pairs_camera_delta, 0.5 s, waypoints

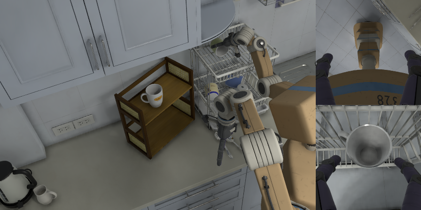R 340 -320 1803, -25 -1 97, -93 28 -24, 98, tips 0 -59 147, 0 56 148. L 247 152 1256, 11 69 71, 40 -69 60, 126, tips 0 75 146, 0 -74 147. Camera 1445, -11 -69 -72

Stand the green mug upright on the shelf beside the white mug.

R: position x=-12 y=+0 z=+46 rotation rx=+0.0 ry=-0.2 rz=+0.4 grip=+8 thumb thumb_x=+0 thumb_y=-3 thumb_z=-1 index index_x=+0 index_y=+5 index_z=-1 | L: position x=+0 y=+0 z=+0 rotation rx=+0.0 ry=+0.0 rz=+0.0
